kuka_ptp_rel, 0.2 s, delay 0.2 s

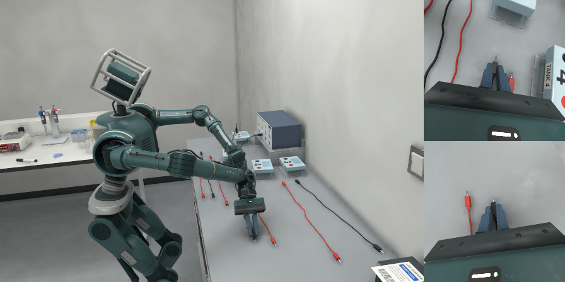R joints 95 33 -123 79 66 -91 -46, 548 -372 19, 8 -70 -71, -99 -11 0, 11. L joints 94 -2 -124 64 93 -103 -22, 498 126 20, -6 70 -71, 100 9 0, 11. Torso joints 367. Base. Camera 462 -1428 765, -4 94 -34, 100 2 -6

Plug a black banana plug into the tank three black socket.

R: PTP_REL {A1 5.07, A2 2.78, A3 5.36, A4 1.42, A5 5.58, A6 -2.34, A7 3.64}
R: GRIP(0.0)
L: PTP_REL {A1 8.25, A2 3.05, A3 1.36, A4 9.50, A5 -1.74, A6 1.37, A7 -7.32}
L: GRIP(0.0)
SET_torso({t1 -1.1})
